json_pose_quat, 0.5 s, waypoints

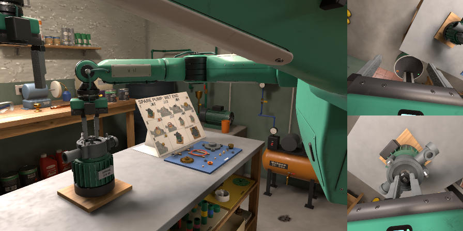R 753 -129 1030, 1 1 -100, -76 -65 -1, 23. L 657 194 1225, 0 0 -100, 0 -100 0, 110. Base. Camera 229 518 1265, 33 -92 -21, -94 -34 -1
{"right": {"position": [0.753, -0.129, 1.030], "rotation": [0.005, -0.908, 0.418, -0.002], "gripper": 0.023}, "left": {"position": [0.657, 0.194, 1.225], "rotation": [0.000, -1.000, 0.000, 0.001], "gripper": 0.110}, "base": [0.000, 0.000, 0.000]}

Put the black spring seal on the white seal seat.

{"right": {"position": [0.753, -0.129, 1.016], "rotation": [0.005, -0.909, 0.417, -0.003], "gripper": 0.017}, "left": {"position": [0.658, 0.193, 1.225], "rotation": [0.000, -1.000, -0.001, 0.001]}, "base": [0.000, 0.000, 0.001]}
